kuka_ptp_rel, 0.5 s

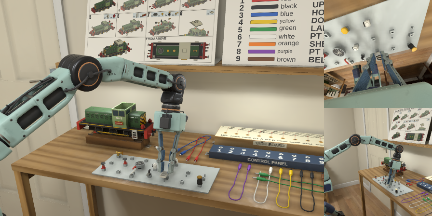R joints 25 57 0 54 -8 87 -23, 532 -275 852, -35 0 -94, 0 -100 0, 21. Torso joints 273. Base. Camera -380 -660 1376, 88 37 -31, 38 -93 -5

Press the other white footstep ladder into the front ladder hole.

PTP_REL {A1 0.08, A2 -0.21, A3 -0.02, A4 -0.16, A5 -0.01, A6 0.37, A7 -0.14}
GRIP(0.0)
